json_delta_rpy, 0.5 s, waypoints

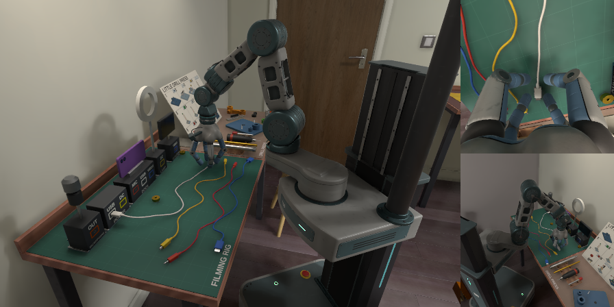R 321 -357 833, 2 2 -100, -8 -100 -2, 41, tips 0 -30 157, 30 0 157, 0 30 158, -30 0 158. Base. Camera 551 588 1361, -29 -84 -46, -95 32 0

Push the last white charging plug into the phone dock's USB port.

{"arm": {"position": {"x": 1.3, "y": -2.5, "z": -14.0}, "rotation": {"roll": -0.1, "pitch": -0.2, "yaw": 0.4}, "grip": 0.17, "thumb": {"thumb_x": 0.0, "thumb_y": 8.4, "thumb_z": 0.1}, "index": {"index_x": -6.4, "index_y": 0.0, "index_z": 0.0}, "middle": {"middle_x": 0.0, "middle_y": -8.0, "middle_z": -0.2}, "ring": {"ring_x": 7.9, "ring_y": 0.0, "ring_z": -0.1}}, "base": {"forward": 0.1, "left": 0.0, "turn_left": -0.1}}
